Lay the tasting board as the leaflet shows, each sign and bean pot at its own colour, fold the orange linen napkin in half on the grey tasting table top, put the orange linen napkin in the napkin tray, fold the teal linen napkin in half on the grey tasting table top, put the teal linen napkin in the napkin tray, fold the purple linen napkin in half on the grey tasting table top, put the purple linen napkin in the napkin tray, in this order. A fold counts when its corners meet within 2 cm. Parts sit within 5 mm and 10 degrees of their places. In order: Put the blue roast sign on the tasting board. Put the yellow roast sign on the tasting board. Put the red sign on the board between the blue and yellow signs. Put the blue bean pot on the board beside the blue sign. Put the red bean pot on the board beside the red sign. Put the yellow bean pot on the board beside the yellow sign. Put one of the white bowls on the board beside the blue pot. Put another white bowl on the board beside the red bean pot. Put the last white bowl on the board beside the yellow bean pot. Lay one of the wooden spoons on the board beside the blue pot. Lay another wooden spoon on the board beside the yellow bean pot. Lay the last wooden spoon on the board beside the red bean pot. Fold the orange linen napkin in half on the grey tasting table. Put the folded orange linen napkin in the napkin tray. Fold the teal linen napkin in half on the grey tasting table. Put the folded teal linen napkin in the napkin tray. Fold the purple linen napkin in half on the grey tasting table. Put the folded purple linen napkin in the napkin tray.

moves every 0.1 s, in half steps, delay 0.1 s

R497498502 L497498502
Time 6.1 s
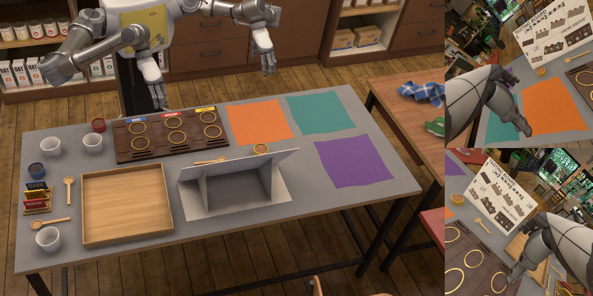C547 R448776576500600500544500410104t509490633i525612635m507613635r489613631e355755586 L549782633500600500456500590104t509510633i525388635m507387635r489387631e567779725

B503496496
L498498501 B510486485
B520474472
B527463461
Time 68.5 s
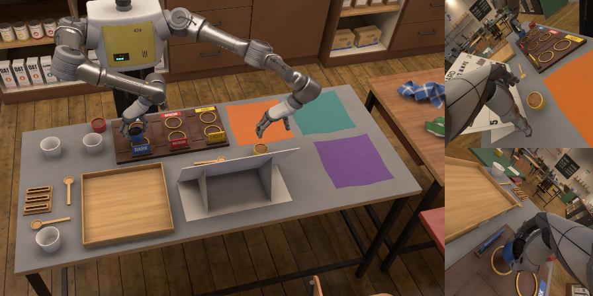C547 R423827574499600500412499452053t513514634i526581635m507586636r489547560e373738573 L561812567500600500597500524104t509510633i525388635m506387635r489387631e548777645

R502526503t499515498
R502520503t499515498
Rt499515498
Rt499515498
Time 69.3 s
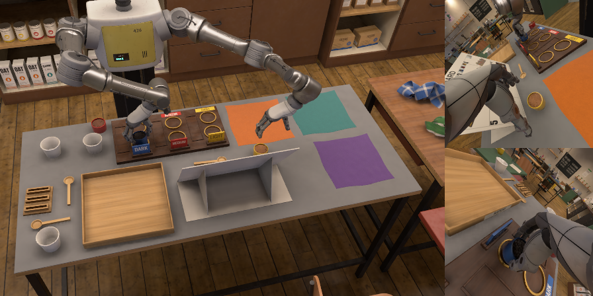C547 R426834574500600500412500452053t513514634i526581635m507586636r489547560e376743572 L561812567500600500597500524104t509510633i525388635m506387635r489387631e548777645

Rt499515498
R496498501t499515498
Rt499515498
Rt499515498
Rt499515498
Rt499515498
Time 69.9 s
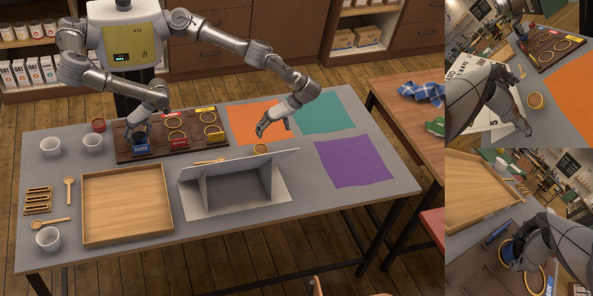C547 R425834574500600500412500452053t513514634i526581635m507586636r489547560e376743572 L561812567500600500597500524104t509510633i525388635m506387635r489387631e548777645

R498498501t499515498i499496500
R498498501503500500500t499515498m500491497
R499500498507500502500t499515498
R501500494510500507500t499514498
R501500494512500509500t499514498
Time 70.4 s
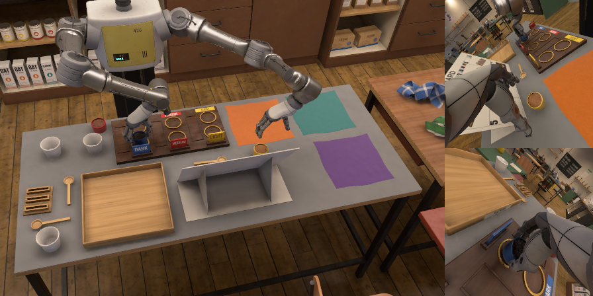C547 R425834574499600502412500452053t513514634i526582636m507586635r489547560e376744572 L561812567500600500597500524104t509510633i525388635m506387635r489387631e548777645

R501502494512500506500t499514498
R499504496509500506500t499515498m500491498
R499506498505500504500t499515498
R497508500t499515498
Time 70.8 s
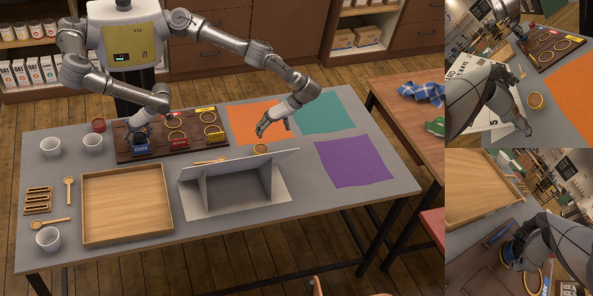C547 R426835573493599511412499452053t513514634i526581636m507586635r489547560e377746572 L561812567500600500597500524104t509510633i525388635m506387635r489387631e548777645

R498508501t499514498
R498506501t499514498
Rt499514498
Rt499515498
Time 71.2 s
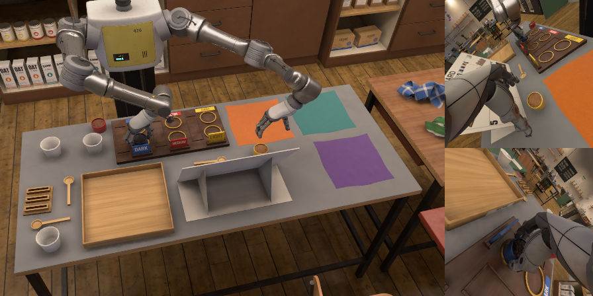C547 R426837573492599511412499452053t513514634i526581636m507586635r489547560e378748572 L561812567500600500597500524104t509510633i525388635m506387635r489387631e548777645

Rt499515498
Rt499515498
Rt499507499i499498499m500495499
Rt500499500i500499500m500499500
Ri500501500m500501500
hold
Rt500499500i500502500m500501500
Rm500501500
Rt499496500i500505500m500505500
Rt499494500i500511500m500508500r500498505
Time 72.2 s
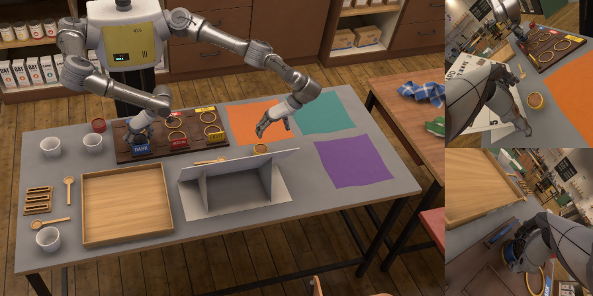C547 R426837573492599511412499452059t512511634i526584635m507588635r489547560e378748572 L561812567500600500597500524104t509510633i525388635m506387635r489387631e548777645

Rt499492500i500513500m500509500r500497507
Rt499496500m500505500r500497507
Rr500499505
Rr500500504
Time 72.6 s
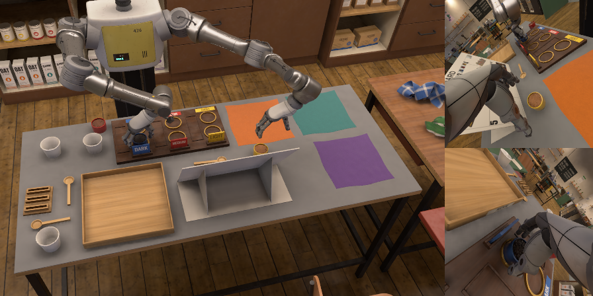C547 R426837573492599511412499452077t511504634i526597635m507597635r489543568e378748572 L561812567500600500597500524104t509510633i525388635m506387635r489387631e548777645

hold
hold
R497490502
R497480502496500498500
R496466505491500494500
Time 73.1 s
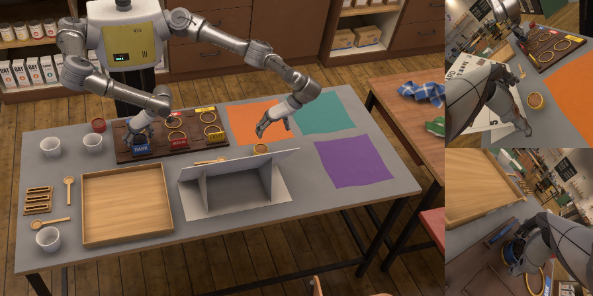C547 R426836573492599511412499452077t511504634i526598635m507597635r489543571e378747572 L561812567500600500597500524104t509510633i525388635m506387635r489387631e548777645

R495456506490498493500
R484448512488498491500
R471448519488500491500
R448464531492500496500
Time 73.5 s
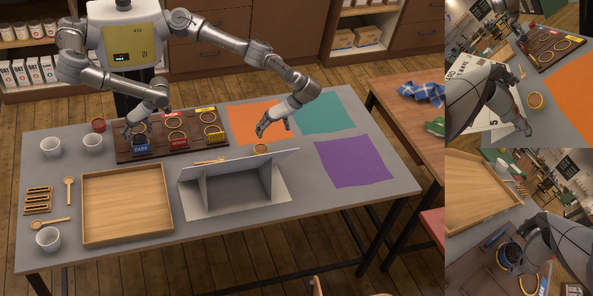C547 R425828574498600504413500451077t511504634i526598635m507597635r489543571e374740573 L561812567500600500597500524104t509510633i525388635m506387635r489387631e548777645

R427484542497500500500
R414496549
R411498551
R409500552e444488499
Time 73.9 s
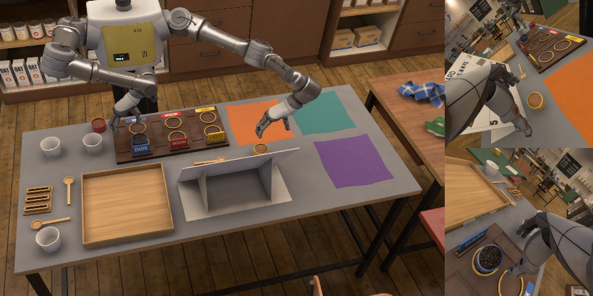C547 R414823580500600499413500451077t511504634i526598635m507597635r489543571e363734572 L561812567500600500597500524104t509510633i525388635m506387635r489387631e548777645

R408500551
R408500551
R411500551
R419504545
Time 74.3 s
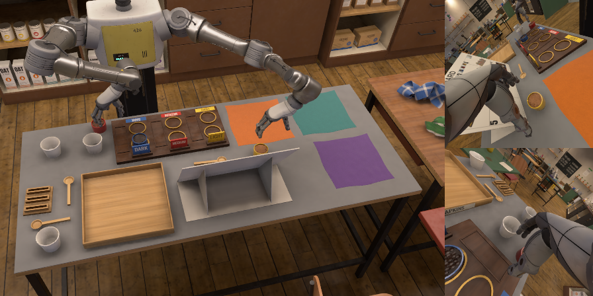C547 R395823590501600499413500451077t511504634i526598635m507597635r489543571e350732572 L561812567500600500597500524104t509510633i525388635m506387635r489387631e548777645

R430508540
R453522527
R475534516
R489532508
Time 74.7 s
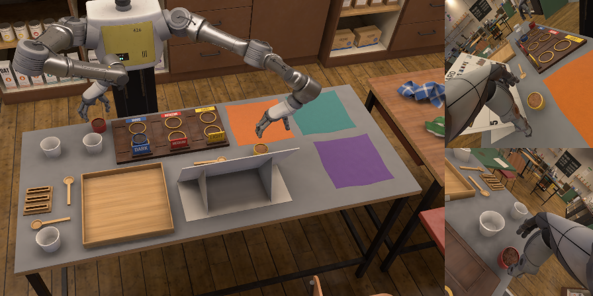C547 R378825599501600500413500451077t511504634i526598635m507597635r489543571e342733572 L561811567500600500597500524104t509510633i525388635m506387635r489387631e548777645

R495524504
hold
hold
hold
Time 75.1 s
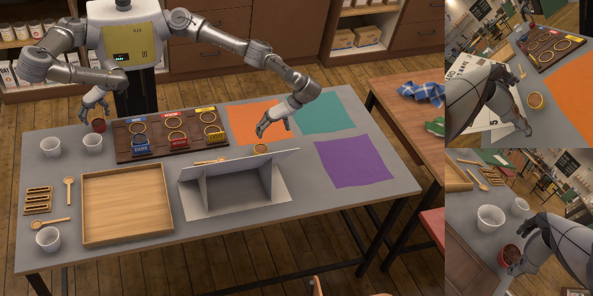C547 R377830600500600500413500452077t511504634i526598635m507597635r489543571e344738570 L561812567500600500597500524104t509510633i525388635m506387635r489387631e548777645

R498500501
Rt499497501i499504501m500503501r500499505
Rt499492501i499507501m500508501r499502528
Rt498489499i499512499m499512500r498524552
Rt499490498i499508499m499511499r497562550
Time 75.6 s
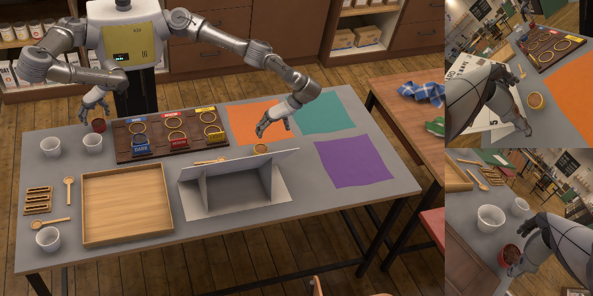C547 R377831600500600500413500452082t511501634i525601636m507599636r489542576e344738570 L561812567500600500597500524104t509510633i525388635m506387635r489387631e548777645

Rt499494499i500506499r500560528
Rm500503500r502541505
Rr502517498
hold
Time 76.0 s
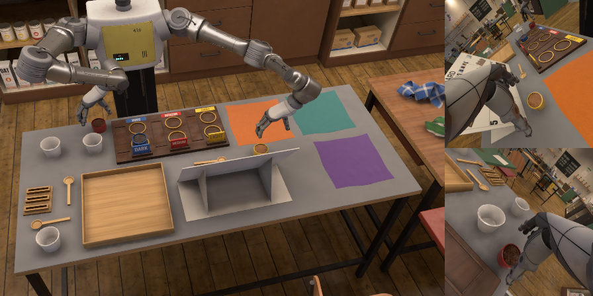C547 R377831600500600500413500452104t509490633i525612635m506612635r487602633e344738570 L561812567500600500597500524104t509510633i525388635m506387635r489387631e548777645

R498502501t501505501i500497501m500496500r500497499
R498506501500496500500t501509501i500493501m500493500r500492500
R497510502499494498500t502510500i500490500m500490499r500490500e507502500
R498512504499492498500t502510500i500490499m500490500r500490500
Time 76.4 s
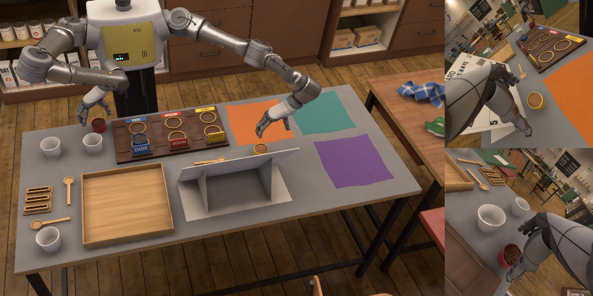C547 R377831600500600500413500451097t510495634i525608636m506608636r489608631e344738570 L561812567500600500597500524104t509510633i525388635m506387635r489387631e548777645

R498514504500492500500t501503500i500493499m500495500r500495500
R498514504500490500500t501503500i500497500m500495500r500496500
R500516503500490500500t500502500i500499500m500499500
R500516503499492498500t500508500i500497500m500498500
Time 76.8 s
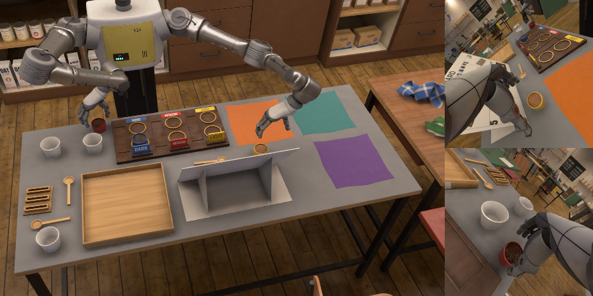C547 R377834600500600500416500445079t511503634i525597635m506599635r489599631e346740570 L561812567500600500597500524104t509510633i525388635m506387635r489387631e548777645

R498516504t500501500i500499500
R498518504500498500500
R497520502m500499500
R498520501
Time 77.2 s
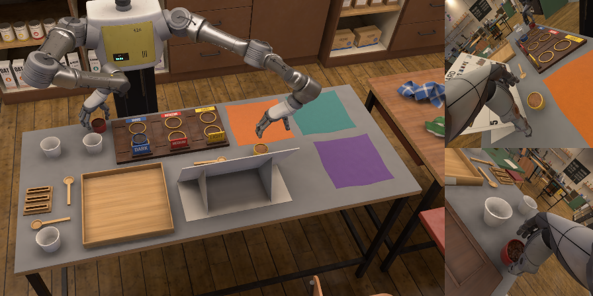C547 R377838600500600500418500442074t511507634i525596635m506597635r489597631e348743569 L561812567500600500597500524104t509510633i525388635m506387635r489387631e548777645

R498518501
R498514501
R498510501
hold
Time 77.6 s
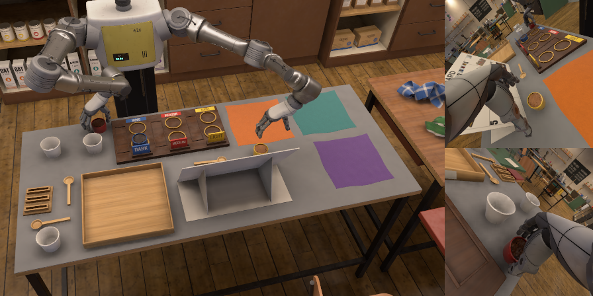C547 R377842600500600500419500442074t511506634i525596635m506597635r489597631e350747568 L561812567500600500597500524104t509510633i525388635m506387635r489387631e548777645

hold
hold
Rt501503500i500496500m500497500r500496500
Rt501505500i500495500m500495500r500495500
Ri500495500m500495500r500495500
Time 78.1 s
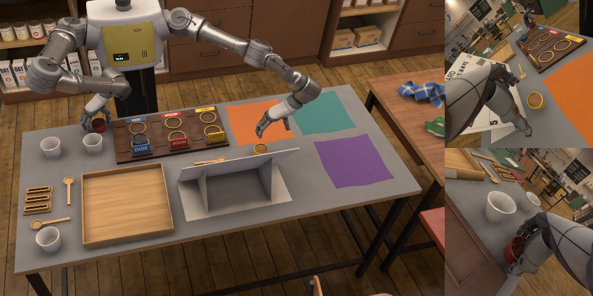C547 R377843600500600500419500442073t511506634i525595635m506596635r489596631e350747568 L561812567500600500597500524104t509510633i525388635m506387635r489387631e548777645

Rt501504500i500495500m500495500r500495500
Rt501504500i500495500m500495500r500495500
Rt500499500i500495500m500495500r500495500
Rt500499500i500495500m500495500r500495500
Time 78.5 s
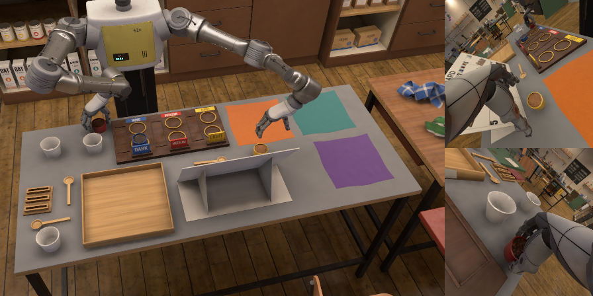C547 R378843600500600500419500442061t512511634i525588635m506589635r489589631e350747568 L561812567500600500597500524104t509510633i525388635m506387635r489387631e548777645

Ri500495500m500495500r500495500
Ri500495500m501500500r500495500
Ri500495500r500495500
Rt500506500i500498500m500498500r500496500
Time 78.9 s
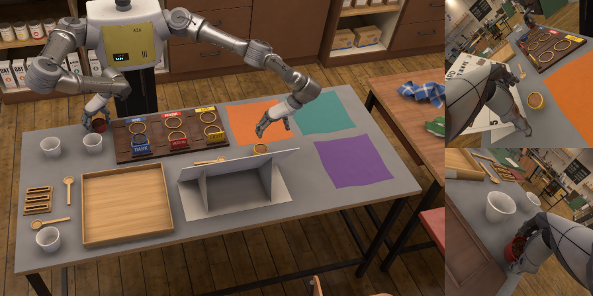C547 R377843600500600500419500442058t512510634i525582635m506585636r489583631e350747568 L561812567500600500597500524104t509510633i525388635m506387635r489387631e548777645

Rt501517499i499493499m500494499
Rt502528496i499487497m499491498
Rt502530495i499484497m500491498
Rt502531494i499482496m500489497r500495499
Rt502530494
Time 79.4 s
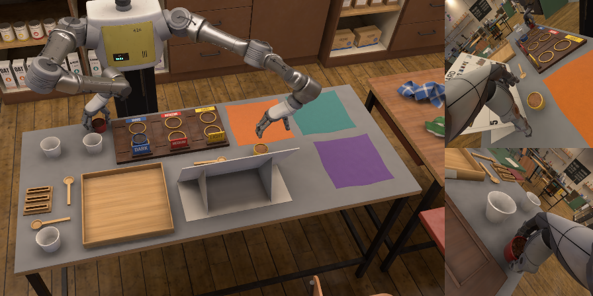C547 R378843600500600500419500442054t512513634i525581635m506585635r489580631e350747568 L561812567500600500597500524104t509510633i525388635m506387635r489387631e548777645

Rt502530494
Rt502530495m500489498
Rt502530495
R497494502t502530495
R497488502t502531494
R498474501t502531494
R498460501t502531494
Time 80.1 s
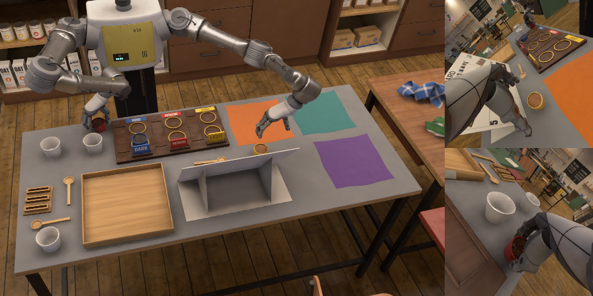C547 R377842600500600500419500442053t512513634i526580635m507584635r489579631e349747568 L561812567500600500597500524104t509510633i525388635m506387635r489387631e548777645

R504448502t502531494
R515442504t502531494
R540450503500502500500t502531494i497484496e520458510
R570468503500504500500t502531494e556478506
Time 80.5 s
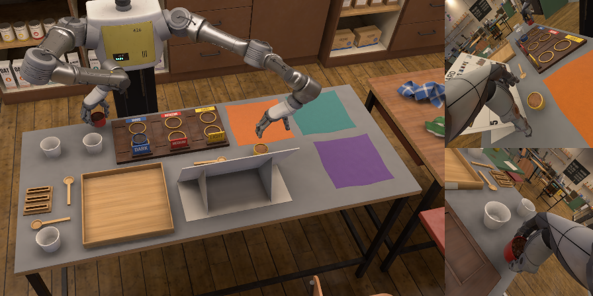C547 R379832600500600500419500442053t512513634i526580635m507584635r489579631e347738570 L561811567500600500597500524104t509510633i525388635m506387635r489387631e548777645

R590484503500504500500t502531494e580496503
R600492503500504500500t502531494e585506504
R600496503502504499500t502531494e583508508
R600496503500504497500t502531494
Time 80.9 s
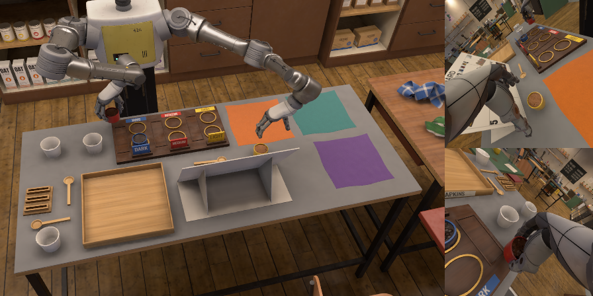C547 R397827601499600500417499445053t512513634i525580635m507584635r489578631e363736572 L561812567500600500597500524104t509510633i525388635m506387635r489387631e548777645

R596496499500504497500t502531494
R592498494500504497500t502531494
R590498488499504498500t501531494e567496523
R588498484499504498500t501531494e568482532
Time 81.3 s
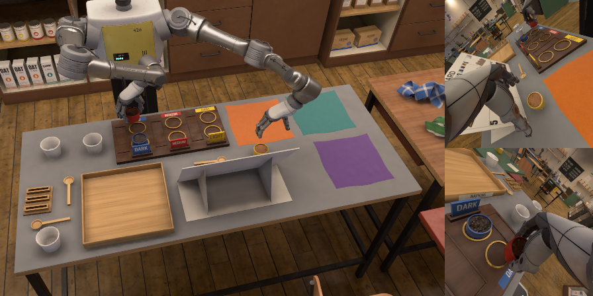C547 R418827601499600501415500447053t512513634i525580635m507584635r489578631e379738575 L561812567500600500597500524104t509510633i525388635m506387635r489387631e548777645

R585498480t501531494e560492528
R583498474499502496500t501531494
R576500468t501531494
R571500465499502498500t501531494
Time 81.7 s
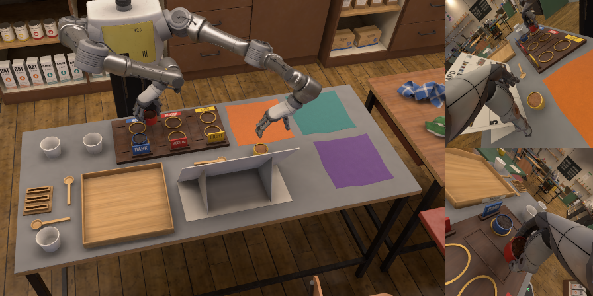C547 R437827597499600500414499449053t512513634i525580635m507584635r489578631e392736581 L561811567500600500597500524104t509510633i525388635m506387635r489387631e548777645

R569500462499502498500t501531494
R569500462t501531494
R565502464498502497500t501531494
R561502465t501531494
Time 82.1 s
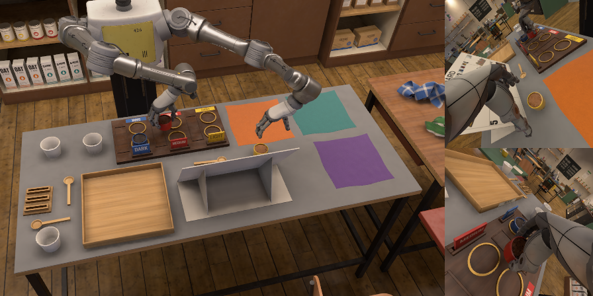C547 R452827589499600501413500451053t512513634i525580635m507584635r489578631e401740584 L561812567500600500597500524104t509510633i525388635m506387635r489387631e548777645

R547510470t501531494
R530522480t501531494
R512528489t501531494
R502524496t501531494
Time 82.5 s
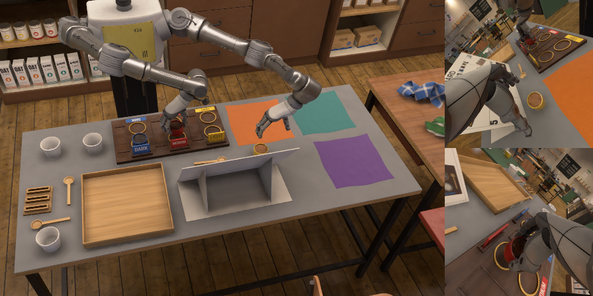C547 R463830583499600501412500452053t512513634i525580635m507584635r489578631e409745588 L561812567500600500597500524104t509510633i525388635m506387635r489387631e548777645

R497514500t501531494
Rt501531494
Rt500531494
Rt500531494
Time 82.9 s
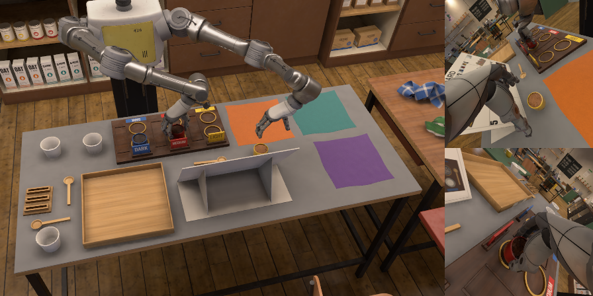C547 R464834583500600500413500451053t512513634i525580635m507584635r489578631e410748588 L561812567500600500597500524104t509510633i525388635m506387635r489387631e548777645

Rt500531494
R497500500t500531494
R497504500t500531494
R496508501t500531494
R496510501t500531494
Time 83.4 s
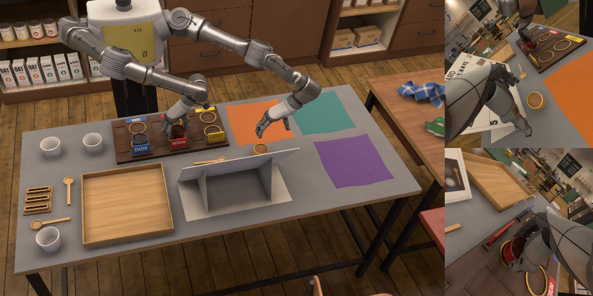C547 R464834583500600500413500451053t512513634i525580635m507584635r489578631e410748588 L561812567500600500597500524104t509510633i525388635m506387635r489387631e548777645

R496510501t500531494
R497510502t500531494
R497508502t500531494
R498508501t500531494
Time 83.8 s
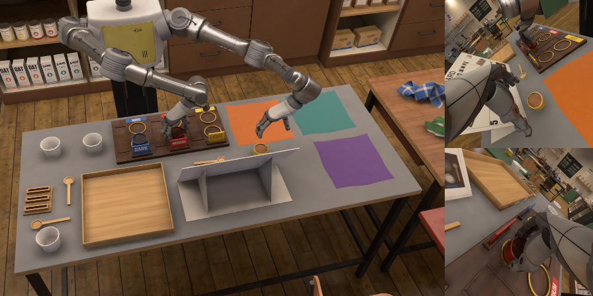C547 R464837583500600500413500451053t512513634i525580635m507584635r489578631e410750588 L561812567500600500597500524104t509510633i525388635m506387635r489387631e548777645

R498506501t500531494
Rt500531494
Rt500531494
Rt500531494
Rt500531494
Rt499516498i499492499m500494499r500498500
Rt500499500i500499500m500499500r500499500
R497500502i500501500m500501500r500501500
hold
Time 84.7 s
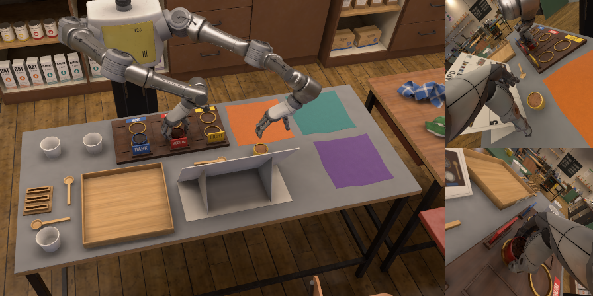C547 R464838582500600500413500451056t512510634i526581635m507585636r489579631e410751588 L561812567500600500597500524104t509510633i525388635m506387635r489387631e548777645

Rt500501500i500501500m500501500r500502500
Rt500499500i500501500m500501500r500502500
Rt499496500i500505500m500505500r500505500
Rt499494500i499513500m500508500r500512500
Rt499493500i499514500m500510500r500515500
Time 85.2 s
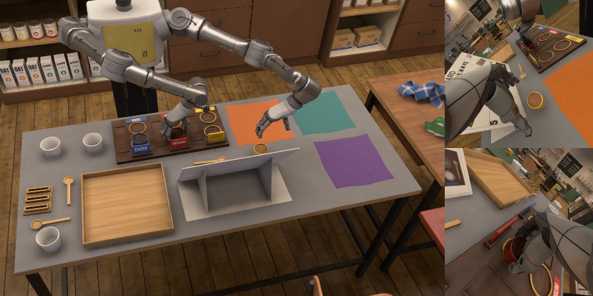C547 R464839583500600500413500451063t512508634i526586635m507589636r489584631e410751588 L561812567500600500597500524104t509510633i525388635m506387635r489387631e548777645

Ri500510500m500508500r500513500
Rt500499500i500504500
hold
hold
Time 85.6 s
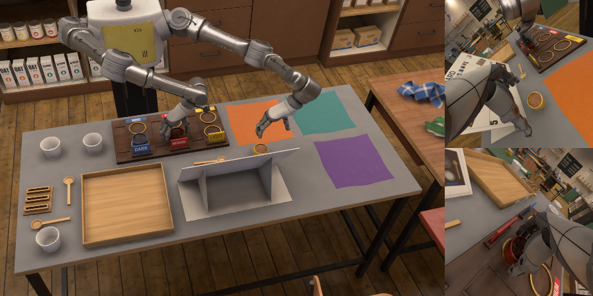C547 R464839582500600500413500451079t511503634i525598636m507598636r489599631e410751588 L561812567500600500597500524104t509510633i525388635m506387635r489387631e548777645

hold
R497490502t499497500i500504500m500504500r500504500 L495502504t500497501i500503501m500503500r500503500
R497478502t499493500i500508500m500507500r500507500 L492506503t501493501i500507501m500507500r500507500
R498464501t499493500i500508500m500508500r500508500 L488512504t501491500i500510500m500510500r500510500
R498454501 L484518505t502490500i500510499m500510500r500510500
R494446502 L482526506t500492501i500502500m500503500r500505500
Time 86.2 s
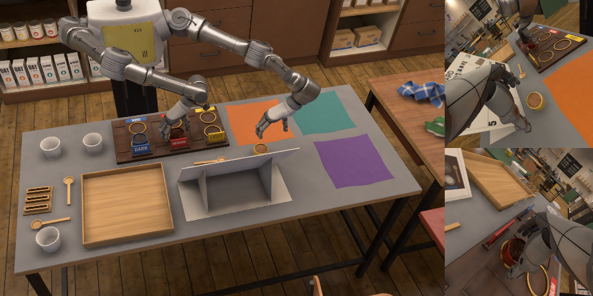C547 R464835583500600500413500451093t510497634i525606636m507605636r489606632e410749588 L560813567500600500597500524091t510503634i525396636m506395635r489394631e548778646

R488442501 L479530505t500501500i500499500m500501500r500501500
R462452499500496500500 L476532505t500500499i500502500m500502500r500501500
R434466494500492500500 L476532505t500488500i500509500m500505500
R410482490500488500500 L478532504t500501500i500500499m500501500
